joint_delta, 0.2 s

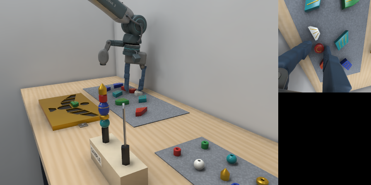R joints 7 62 61 4 62 -53, 720 -68 22, -8 8 -99, -69 72 11, 39. Torso joints 224. Base. Camera 84 -739 269, 69 67 -28, 69 -73 -2

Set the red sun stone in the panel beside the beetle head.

R499503501500496500500 B500500500
